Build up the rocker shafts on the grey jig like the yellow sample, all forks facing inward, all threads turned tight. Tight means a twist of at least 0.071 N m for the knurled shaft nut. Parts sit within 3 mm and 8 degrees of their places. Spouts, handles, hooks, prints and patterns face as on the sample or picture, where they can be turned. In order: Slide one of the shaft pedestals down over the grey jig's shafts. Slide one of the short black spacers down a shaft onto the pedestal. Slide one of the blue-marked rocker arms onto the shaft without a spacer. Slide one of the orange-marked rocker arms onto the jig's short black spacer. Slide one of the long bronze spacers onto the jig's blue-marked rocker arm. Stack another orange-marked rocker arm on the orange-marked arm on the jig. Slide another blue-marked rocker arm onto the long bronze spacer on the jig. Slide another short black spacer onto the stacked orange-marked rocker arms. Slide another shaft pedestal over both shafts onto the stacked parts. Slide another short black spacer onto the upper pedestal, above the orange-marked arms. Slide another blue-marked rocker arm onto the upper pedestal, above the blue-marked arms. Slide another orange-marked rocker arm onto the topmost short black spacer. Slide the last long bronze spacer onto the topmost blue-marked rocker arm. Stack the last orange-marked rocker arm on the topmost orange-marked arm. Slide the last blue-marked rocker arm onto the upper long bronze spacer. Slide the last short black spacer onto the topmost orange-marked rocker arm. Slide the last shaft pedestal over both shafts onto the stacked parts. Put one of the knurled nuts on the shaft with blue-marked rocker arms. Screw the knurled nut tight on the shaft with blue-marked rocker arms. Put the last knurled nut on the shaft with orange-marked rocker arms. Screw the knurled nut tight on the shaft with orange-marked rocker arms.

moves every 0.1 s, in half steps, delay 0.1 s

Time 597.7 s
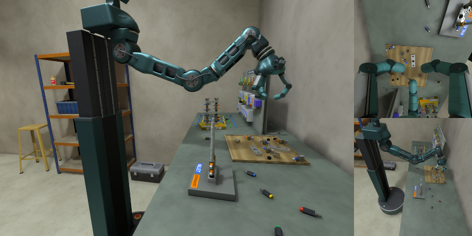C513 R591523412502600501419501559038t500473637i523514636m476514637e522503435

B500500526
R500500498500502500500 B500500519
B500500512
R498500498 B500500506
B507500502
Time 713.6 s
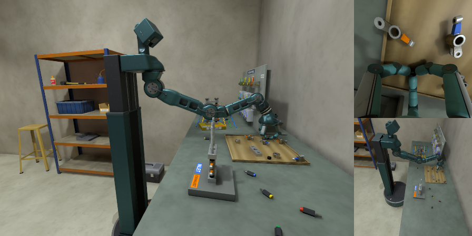C513 R631588477500600500407500538013t500485636i513507636m488507636e550546488

R502492500t500501500
R500482498
R492454488500502500500
R483426472500508500500
R465428447500516500500
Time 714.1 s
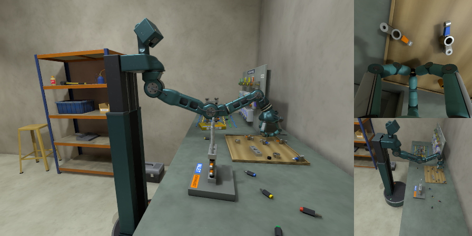C513 R630581475500600500408500539013t500485636i513507636m488507636e551545488

R449454422502522502500
R439474410501524504500
R438482407502526502500
R435488409502526502500
R433488410501526504500
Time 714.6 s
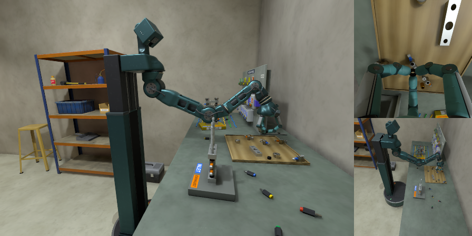C513 R615571453500600502419499558013t500485636i513507636m488507636e548548477

R433490410501526504500
R433490410501528504500m502498498
R431490410503528505500m502498498
R431490412503526505500i498498498m502498498
R428490414501526506500i498498498m501498499
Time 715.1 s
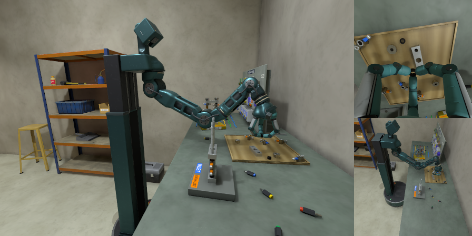C513 R597568429497600505436495577012t500485636i513507636m488507636e541551463

R428490418501528506500i499498498
R436492429501524504500i499498499
R447494444500518502500i499498499m501498499
R467498468500512502500
hold
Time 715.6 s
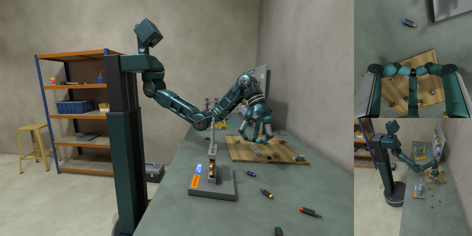C513 R579566409495600507454492589012t500485636i513507636m488507636e534551450

R500500500
hold
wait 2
R500498500
R500490500e500492500
R500478500t500502499i499498499m501498499e500480500
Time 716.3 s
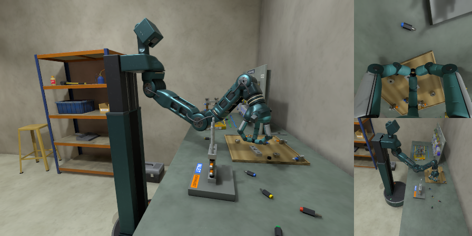C513 R579566409495600506455492589012t500485636i513507636m488507636e534550450

R500466500i499498500m501498500e500466500
R500458500i499498500m501498500e500458500
R500450500i499498499m501498499e502452498
R500450500e502454498
R500456500e502458500
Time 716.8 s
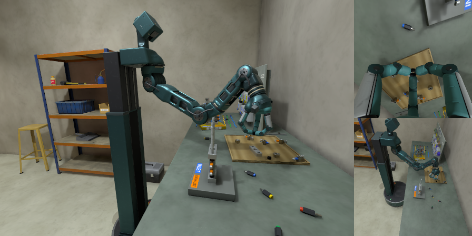C513 R579556409495600506455492589012t500486636i513507636m488507637e534541450

R500460500e500460500
R500458500e500460500
R500462502i499498499m501498499e500462500
R500464502i499498499m501498499e500464502
R500464500i499498499m501498499e500462500
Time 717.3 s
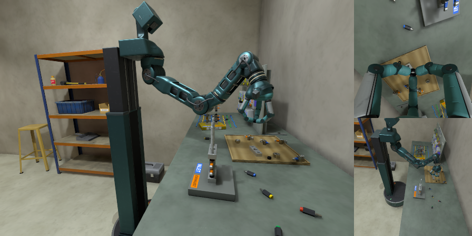C513 R579544409495600506455492589012t500486636i513507636m488507636e535530450

R500460500i499498499m501498499e500460500
R500460500i499498499m501498499e500460500
R500462500i499498499m501498499e500462500
R500462500i499498499m501498499e500462500
R500462500i499498499m501498499e500462500
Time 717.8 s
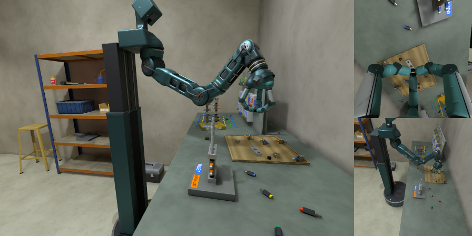C513 R579534409495600506455492589012t500486636i513507636m488507636e535519450

R500462500i499498499m501498499e500462500
R500464500i499498499m501498499e498464500
R498470500i499498499m501498499e498468502
R498482500i499498499m501498499e495478503
R500494500i499498499m501498499
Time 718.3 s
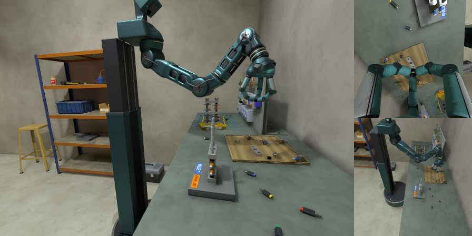C513 R579524409495600506455492589012t500486636i513507636m488507636e534509450

Ri499498499m501498499
Ri499498499m501498499
Ri499498499m501498499
Ri499498499m501498499
R489498494500502500500i499498499m501498499
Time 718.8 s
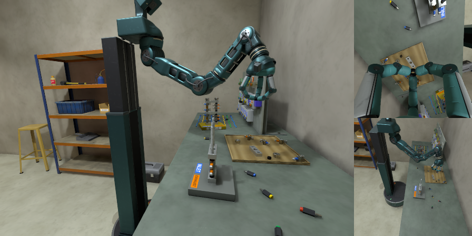C513 R579523409495600506455492589012t500486636i513507636m488507636e534508450

R466498475498510500500i499498499m501498499
R439500454498518500500i499498499m501498499
R418500438496524499500i499498499m501498499
R406500428496528499500i499498499m501498499
R400502427496530497500i499498499m501498499
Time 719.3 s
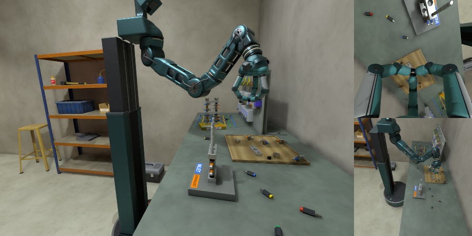C513 R567523401496600505466494594012t500486636i513507636m488507636e528511445

R400504427494530497500i499498499m501498499
R401506429494530499500i499498499m501498498
R408508434496528499500i499498499m501498498
R423510443496522499500i499498499m501498499
R444510459496516499500i499498499m501498499
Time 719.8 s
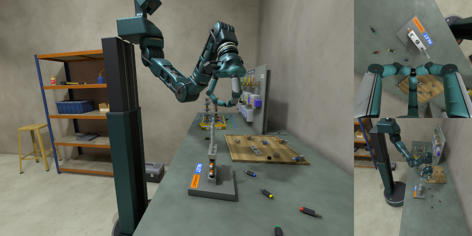C513 R541525381499600502493498600012t500486636i513507636m488507636e514514435

R473506481i499498499m501498499
R494500497498502500500i499498499m501498499
Ri499498499m501498499
Ri499498499m501498499
R500500500i499498499m501498499
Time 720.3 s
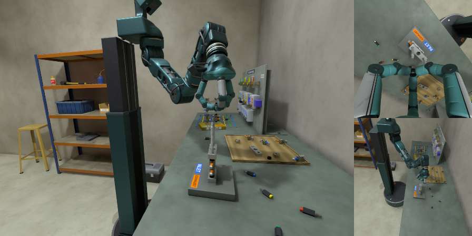C513 R533526375500600500500500600012t500486636i513507636m488507636e509515433

Ri499498499m501498499
Ri499498499m501498499
Ri499498499m501498499
Ri499498499m501498499
Ri499498499m501498499
Ri499498499m501498499
Ri499498499m501498499
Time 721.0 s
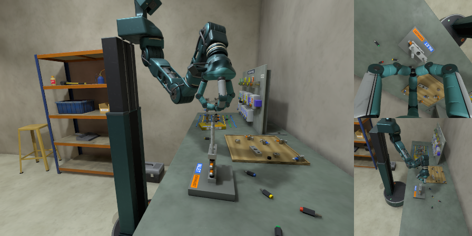C513 R533526375500600500500500600012t500486636i513507636m488507636e509515433

R494506497i499498499m501498499
R489512494i499498499m501498499
R483520491i499498498m501498499
R482526489i499498498m501498499
R488528490i499498499m501498499
R493524495i499498499m501498499
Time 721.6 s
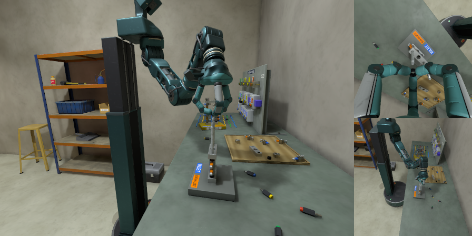C513 R530530373500600500500500600012t500486636i513507635m488507636e507517433

R498516500i499498499m501498499
Ri499498499m501498499
Ri499498499m501498499
Ri499498499m501498499
Ri499498499m501498499
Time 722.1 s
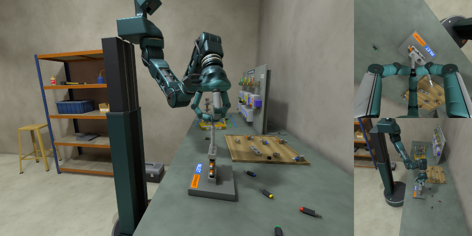C513 R529534373500600500500500600012t500486636i513507636m488507636e505519434

Ri499498499m501498499
Ri499498499m501498499
Ri499498499m501498499
Ri499498499m501498499
Ri499498499m501498499
Ri499498499m501498499
R500502500i499498499m501498499
R500504500500500498500i499498499m501498499
R500510500i499498500m501498500
R500514500i499498500m501498500
R500518500i499498499m501498499
R500518500i499498499m501498499
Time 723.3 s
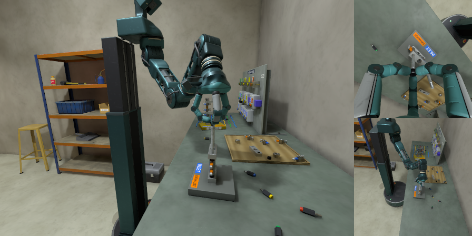C513 R529536373501600500500500600013t500486636i513507636m488507636e505520435

R500514500i499498499m501498499
R500512500i499498499m501498499
Ri499498499m501498499
Ri499498499m501498499
Ri499498499m501498499
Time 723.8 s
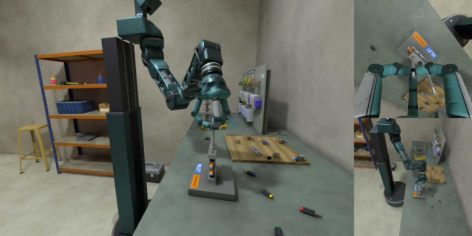C513 R529539373501600500500500600012t500486636i513507636m488507636e504522436

Ri499498499m501498499
Ri499498499m501498499
Ri499498499m501498499
R500502500i499498499m501498499
R500512502497500495500i499498499m501498499
R500524502494500489500i499498499m501498499
R498530500489500480500i499498499m501498499
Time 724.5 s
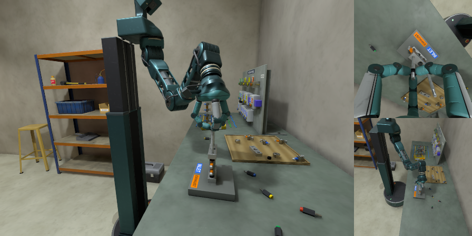C513 R529541373503600499500501600012t500486636i513507636m488507636e504523437

R498530502485500473500i499498499m501498499
R498530502481500468500i499498499m501498499
R498528502479500468500i499498499m501498498
R498530502481500468500i499498499m501498498
R498536502483500470500t500501499i499498499m501498498
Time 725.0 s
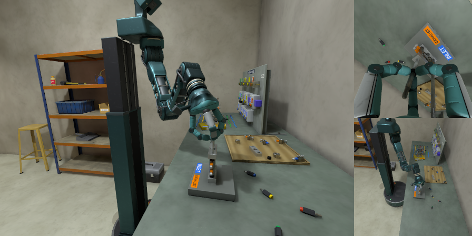C513 R530549372530594483503517599012t500486636i513507636m488507636e494536447

R498536502488500479500i499498499m501498499
R498532502494500491500i499498500m501498499
R500524502t500502499i500498500m501498499
R500516502i500498500m501498499
R500508500i500498500m501498499
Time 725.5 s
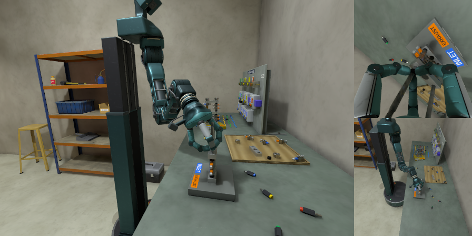C513 R530556372541588476505524597012t500485636i512507636m488507636e487543456

Ri500498500m501498500
Ri500498500m501498500
Ri500498499m501498499
Ri500499500m501498499
Rt500501500m500499500
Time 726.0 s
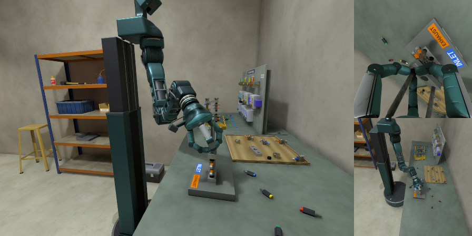C513 R530557372541588477505523597012t500485636i512507636m488507636e487543457

R498496500t500499500m499500500
Ri501501500m499501500
R500494500t500498500i502501500m498501500
R500494500t500497500i503502500m498501500
R500492500t500495500i504502500m495503500
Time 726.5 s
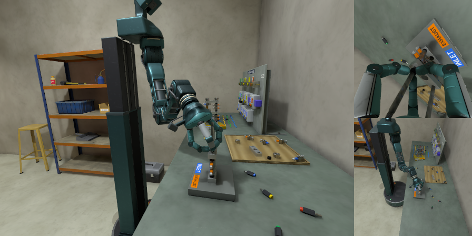C513 R530556372541588477505524597016t500483637i514508636m486508636e487543456

R500478500504500503500i504502500
R502462500506500511500t500497500i503502500
R502450498517500530500m498501500
R505440497528500546500
R507426497529500550500
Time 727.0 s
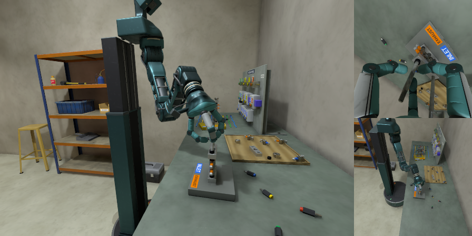C513 R529547372527595485502515599026t500479637i518511636m482511636e492538449

R504416499527500544500
R502414500517500528500
R500424502
R497452504
hold
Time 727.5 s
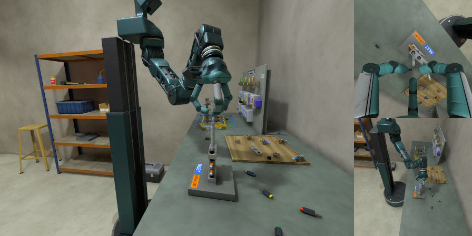C513 R530527373501600500500500600027t500478637i518511636m481511636e506516432

hold
hold
hold
R500500500
Rt500499501i502501501m499501501
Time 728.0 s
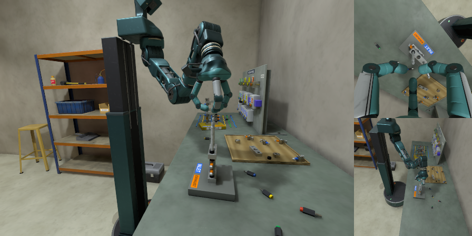C513 R529526373501600501500499600027t500478637i518511636m481511636e507515431

Rt500488509i511506509m490506509
Rt500469517i529517518m471517518
Rt500450515i540523516m459523516
Rt500453506i543525506m457525506
Rt500468499
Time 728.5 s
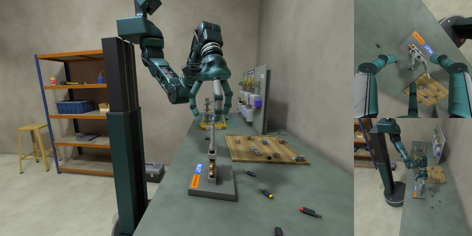C513 R529526373501600500500500600105t500438655i552530655m448530655e507515431

hold
hold
hold
R520486514498494502500t500510500i497498500m503498500
R543472530498488502500t500513500i492495500m508495500
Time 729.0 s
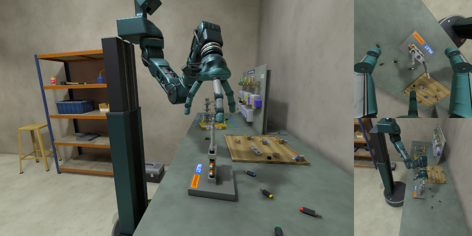C513 R530526373501600500500500600148t500416653i572542653m428542653e507515431

R569472543496482499500t500511499i490494499m509495499
R588482551496476497500t500507499i491495499m509495499
R595496556494474497500t500505500i491495500m509495500
R593506556494476497500t500504500i489494500m510494500
R591518557497476495500t500505500i489494500m510494500
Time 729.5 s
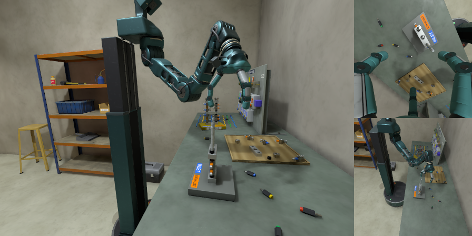C513 R554522387503600496478505597115t500433653i556532653m443533653e519514440

R587524557497478495500t500506500i490494500m510494500
R572524550497482495500t500507500i489494500m510494500
R554520540499486496500t500508500i489494500m510494500
R531512522500492498500t500508500i490494500m510494500
Rt500509500i490494500m510494500
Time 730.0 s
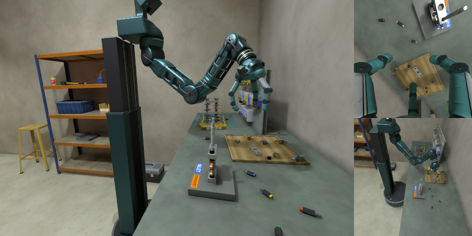C513 R570527399506600495464507593087t500442653i542524652m457525653e525518448

Rt500509500i490494500m510494500
Rt500510500i490494500m511494500
Rt500512500i490494500m511494500
R500510502t500512500i496497500m505497500e498512500
R500526502t500512500i496498500m505497500e498528500
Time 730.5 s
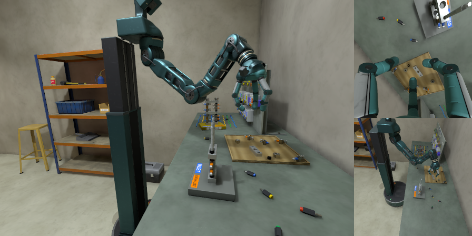C513 R571527399507600495464507593054t500458653i527516653m472516653e525518449

R500542500t500509500i499500500m501499500e498542500
R500548498t500508498i487493496m513493496e498548502
R500550500t500502500i499499500m501499500e498548502
R500542500t500504499i497498499m504498499e498544500
R500530500t500514496i487493494m513493494e503536496
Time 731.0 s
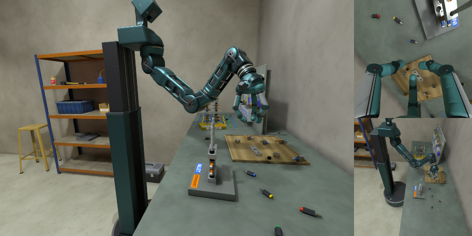C513 R571540399506600495464507593035t500470652i521512651m479512651e525528449

Rt500502501i503502501m497502501
hold
hold
hold
hold
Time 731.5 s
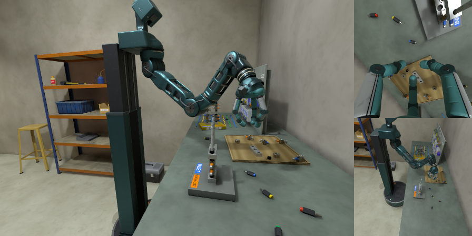C513 R571542399507600495464507593037t500473653i523513652m477513652e525533449

R518508524500492500500
R540514548502486502500
R558520570502480502500
R568522582502478502500
R572524586501476504500
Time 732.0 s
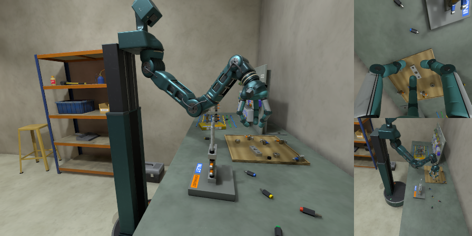C513 R582546412506600497451506587039t500473653i524514652m476514653e530534456

R572524586501476504500
R570526586502476502500
R569526588502476502500
R570528586502476502500
R570530586502476502500
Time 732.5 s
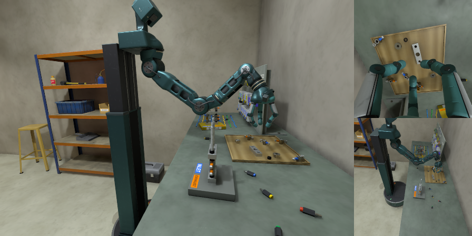C513 R599552434502600498434503575039t500473653i524514652m476514653e536534467

R568536586502476502500
R566546583502476500500
R558560572502478500500
R546572559502484500500
R526576533500490500500
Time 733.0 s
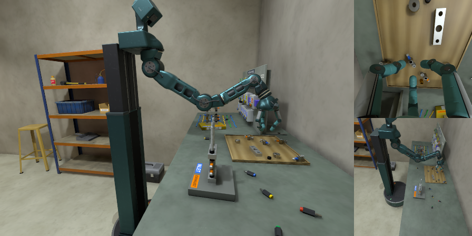C513 R616565456500600500419500559039t500473653i524514652m476514653e542531478

R508568510
R500540500500500498500
R498514498
hold
hold
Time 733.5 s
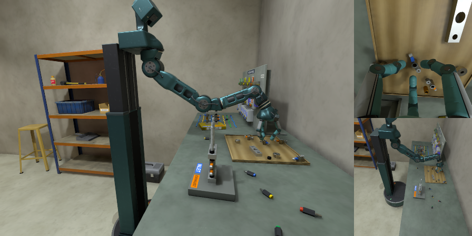C513 R619577458500600500418500557039t500473653i524514652m476514653e541533481

hold
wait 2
R500506500
R500512500
R500520500
R500524500
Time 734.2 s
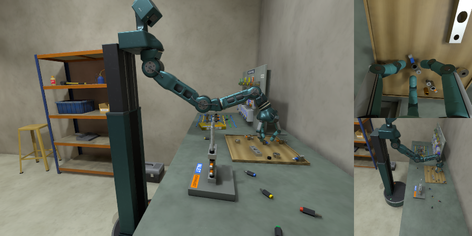C513 R619579458500600500418500557039t500473653i524514652m476514653e540534481

R498522500
R500516500500502500500
hold
hold
R500500500
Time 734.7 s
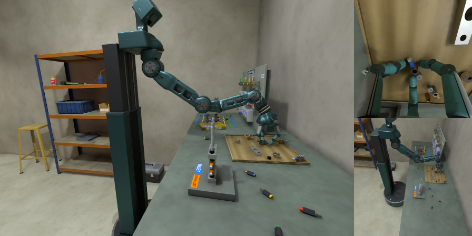C513 R619583458500600500418500558039t500473653i524514652m476514653e540534481

hold
Rt500504500i498499500m503499500
Rt500506500i493496500m507496500
R500500500500498500500t500506499i490494500m509495500
Rt500506500i496497500m505497500
Rt500506500i495497500m504497500
Rt500502499i498499498m502499498
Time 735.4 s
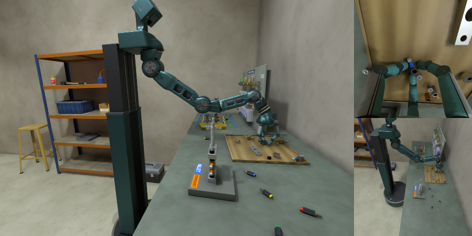C513 R618583458500600500418500557023t500479653i517510653m483510653e540534481

R500502502t500502498i496498498m504498498
Rt500502499i496498498m504497498
R500500500
R498498500500492500500i496498499
R494500499500480500500
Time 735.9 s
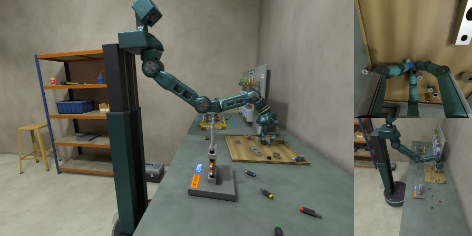C513 R618584459500600500418500557018t500483652i516509652m485509652e540535481

R492500499500472500500
R490500498500468500500
R492500501500474500500
R495500503500486500500
R500500502
